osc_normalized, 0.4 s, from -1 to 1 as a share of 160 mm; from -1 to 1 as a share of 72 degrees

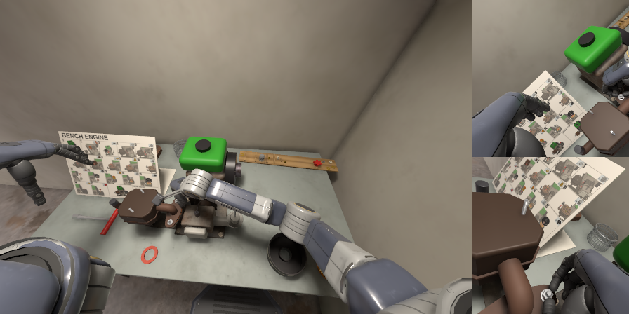R 385 255 107, -17 19 -97, 75 66 0, 2, tips 17 34 106, 19 58 107, 7 43 65, -10 40 58, -21 40 53. L 297 434 362, 0 0 -100, -98 17 0, 96, tips 15 12 123, 21 -106 124, 4 -106 125, -13 -107 122, -28 -104 102. Base. Head 5 47. Camera 112 8 675, 68 5 -73, 8 -100 0

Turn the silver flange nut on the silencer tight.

[0.001, 0.003, 0.003, -0.001, 0.001, -0.158, 0.90, -0.007, -0.064, 0.027, -0.004, 0.049, 0.016, 0.000, 0.000, 0.008, 0.001, -0.006, 0.015, -0.002, 0.001, 0.007, -0.001, 0.003, -0.001, 0.000, 0.000, 0.000, -1.00, 0.000, 0.000, 0.000, 0.000, 0.000, 0.000, 0.000, 0.000, 0.000, 0.000, 0.000, 0.000, 0.000, 0.000, 0.000, 0.000, 0.000, 0.000, 0.000, 0.000]
